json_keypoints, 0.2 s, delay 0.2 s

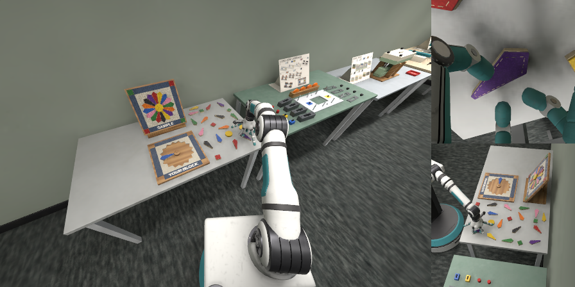R 767 -88 30, 0 0 -100, 58 -82 0, 40, tips 0 -28 133, 113 -37 129, 17 23 133, -16 22 132, -113 -37 129. Base. Camera 21 182 797, 66 -4 -75, -5 -100 0
{"arm": {"points": [767.5, -88.0, 150.1, 750.2, -63.2, 30.2, 784.8, -112.3, 30.1], "thumb": [0.0, -28.0, 132.6], "index": [113.1, -36.8, 128.9], "middle": [17.0, 22.9, 133.1], "ring": [-16.3, 22.2, 132.4], "little": [-113.2, -36.7, 128.9]}, "base": [0.0, 0.0, 0.000]}

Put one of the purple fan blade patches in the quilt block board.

{"arm": {"points": [769.1, -87.6, 126.2, 754.2, -67.0, 6.3, 783.0, -107.7, 6.1], "thumb": [0.0, -23.0, 132.6], "index": [112.8, -36.2, 129.3], "middle": [13.0, 18.9, 132.0], "ring": [-13.3, 18.2, 132.4], "little": [-113.2, -37.0, 128.5]}}
